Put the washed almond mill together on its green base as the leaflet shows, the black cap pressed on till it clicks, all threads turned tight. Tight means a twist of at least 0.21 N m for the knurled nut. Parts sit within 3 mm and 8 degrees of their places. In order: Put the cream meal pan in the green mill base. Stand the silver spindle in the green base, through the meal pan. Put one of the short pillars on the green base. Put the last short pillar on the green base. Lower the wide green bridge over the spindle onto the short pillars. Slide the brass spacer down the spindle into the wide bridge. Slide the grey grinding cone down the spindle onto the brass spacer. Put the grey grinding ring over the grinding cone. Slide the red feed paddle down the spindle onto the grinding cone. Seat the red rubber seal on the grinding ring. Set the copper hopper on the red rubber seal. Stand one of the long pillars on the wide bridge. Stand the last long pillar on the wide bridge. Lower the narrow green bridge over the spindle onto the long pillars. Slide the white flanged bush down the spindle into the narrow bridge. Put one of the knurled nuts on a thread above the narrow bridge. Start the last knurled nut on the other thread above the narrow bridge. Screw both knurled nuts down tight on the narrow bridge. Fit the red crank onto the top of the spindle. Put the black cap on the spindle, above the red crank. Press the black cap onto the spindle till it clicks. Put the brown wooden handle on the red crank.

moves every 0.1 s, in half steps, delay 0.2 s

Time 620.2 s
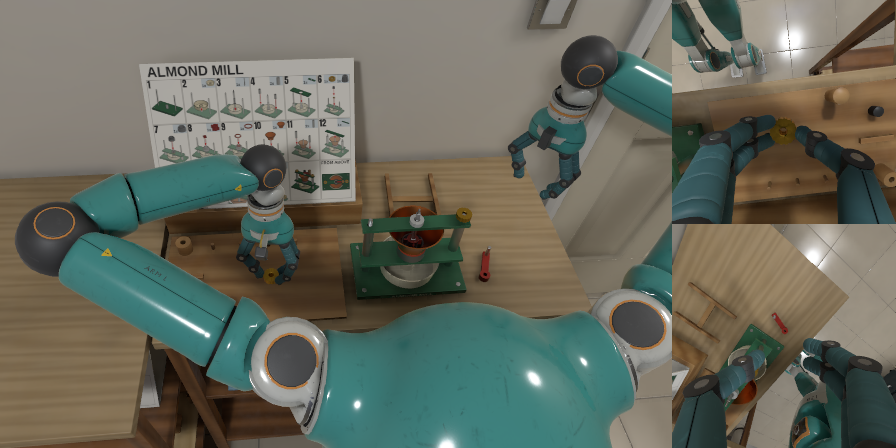C550 R589656405501600500572499431042t500470645i512529647m488529647e655626384 L476693380499598483400501509021t500520645i512483646m488483646e417624347

R421540498500474500500e439508541 L577434535
R443548498499482501500e461518529 L580438535
R472544499500490503500e484518515 L584444537e572460550
R492532500501496501500 L587450537e576462546
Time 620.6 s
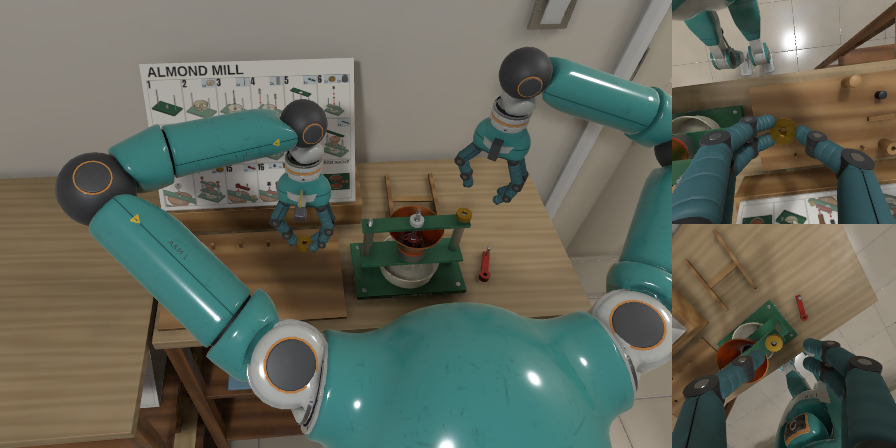C550 R569662405501600500587499451042t500470645i512529647m488529647e639627396 L492677388499598482400500509021t500520645i512483646m488483646e429615359

R500516500501498501500 L587458537e578470545
L580474535e572482542
L563498529
L542522518
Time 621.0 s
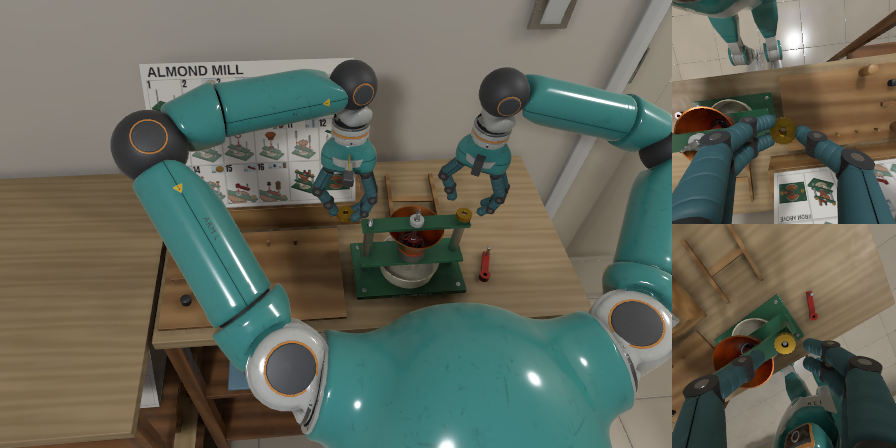C550 R565669405500600500590500456042t500470645i512529647m488529647e637630398 L510666396499598482400500509021t500520645i512483646m488483646e445608370

L521530511
L505528506
L499516501
L499506499
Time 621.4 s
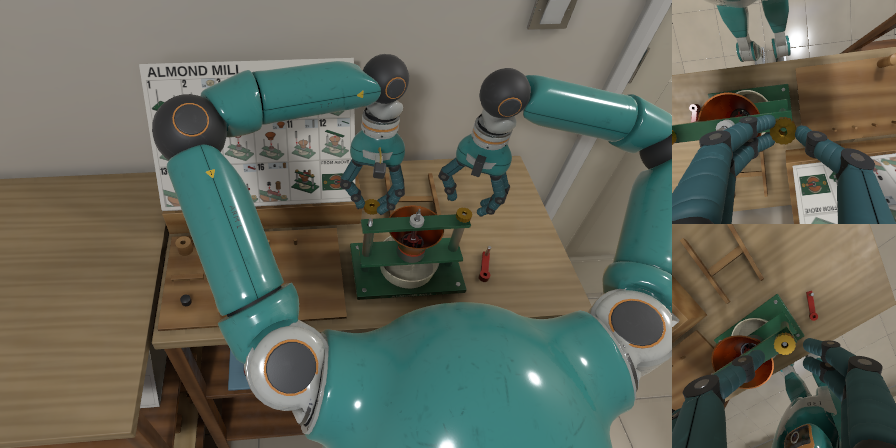C550 R565669405500600500590500456042t500470645i512529647m488529647e637630398 L521669400499598482400500509021t500520645i512483646m488483646e455608377

R500500500
hold
R500502500 L500500500501502499500
R499508501 L500508500502502496500
